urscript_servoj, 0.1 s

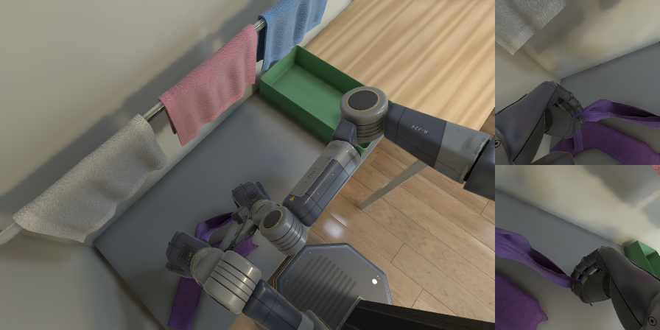R joints -1 68 -93 90 30 -98 111, 455 60 76, 5 5 -100, 94 -34 3, 1, tips 16 43 122, 21 58 125, 4 58 124, -12 54 121, -27 56 109. L joints -21 18 20 120 -16 -98 15, 462 209 136, 5 -6 -100, -93 -36 -3, 1, tips 16 -42 123, 20 -58 125, 4 -58 125, -13 -54 121, -27 -55 109. Torso joints 559. Camera 315 171 775, 28 -28 -92, -74 -67 -3
servoj([-0.0145, 1.1843, -1.6255, 1.5672, 0.5315, -1.7112, 1.9406]) # right
rq_move(253) # right
set_thumb([0.016, 0.043, 0.122]) # right
set_index([0.021, 0.058, 0.125]) # right
set_middle([0.004, 0.058, 0.124]) # right
set_ring([-0.012, 0.054, 0.121]) # right
set_little([-0.027, 0.056, 0.109]) # right
servoj([-0.3742, 0.3072, 0.3468, 2.0978, -0.2833, -1.7096, 0.2602]) # left
rq_move(252) # left
set_thumb([0.016, -0.042, 0.123]) # left
set_index([0.020, -0.058, 0.125]) # left
set_middle([0.004, -0.058, 0.125]) # left
set_ring([-0.013, -0.054, 0.121]) # left
set_little([-0.027, -0.055, 0.109]) # left
set_torso([0.559])

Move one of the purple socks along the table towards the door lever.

servoj([-0.0838, 1.1825, -1.6070, 1.5372, 0.5372, -1.7345, 1.9656]) # right
rq_move(255) # right
set_thumb([0.016, 0.048, 0.120]) # right
set_index([0.021, 0.054, 0.123]) # right
set_middle([0.004, 0.056, 0.124]) # right
set_little([-0.027, 0.057, 0.109]) # right
servoj([-0.3339, 0.2827, 0.3762, 2.1371, -0.2402, -1.7196, 0.2066]) # left
rq_move(255) # left
set_thumb([0.016, -0.048, 0.120]) # left
set_index([0.020, -0.053, 0.123]) # left
set_middle([0.004, -0.057, 0.124]) # left
set_little([-0.028, -0.055, 0.109]) # left
